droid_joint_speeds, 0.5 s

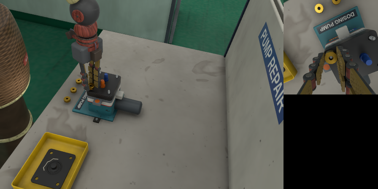R joints 26 16 40 97 0 27 18, 477 -217 152, -1 0 -100, 70 72 0, 25. Torso joints 365. Camera 524 -852 737, 16 69 -71, 99 -13 10

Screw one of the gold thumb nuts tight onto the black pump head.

[0.00, 0.00, 0.00, 0.00, 0.00, -0.01, 2.09, 0.86, 0.000]
